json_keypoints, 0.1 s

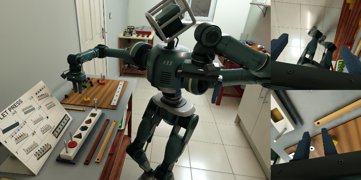R 415 -391 166, 0 1 -100, 41 -91 -1, 25. L 336 351 424, 0 0 -100, 50 -86 0, 110. Base. Camera 874 622 740, -61 -64 -47, -74 68 3
{"right": {"points": [414.0, -392.4, 285.8, 405.4, -370.8, 166.0, 423.7, -411.5, 165.7]}, "left": {"points": [336.1, 350.9, 544.1, 368.4, 294.4, 424.1, 302.9, 406.7, 424.1]}, "base": [0.0, 0.0, 0.000]}

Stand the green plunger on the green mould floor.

{"right": {"points": [385.2, -435.6, 283.9, 376.1, -414.2, 164.0, 394.5, -454.9, 163.7]}, "left": {"points": [336.1, 351.0, 544.2, 368.3, 294.6, 424.2, 302.9, 406.9, 424.2]}, "base": [-0.1, 0.0, 0.000]}
